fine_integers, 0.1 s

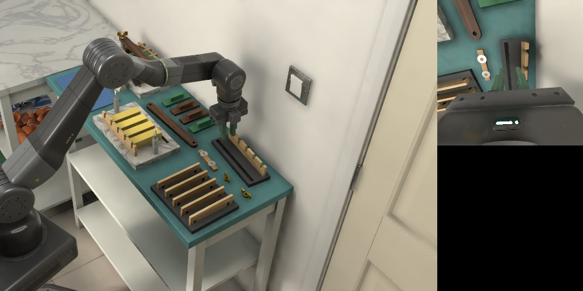R 683 -271 85, 7 -3 -100, 93 -37 8, 24. Base. Camera -471 -981 1234, 63 40 -66, 59 -80 7
68256,-27143,8492,25510,17236,675,2388,0,0,0

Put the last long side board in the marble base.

69877,-29941,8446,25454,17066,768,2388,6,10,-1
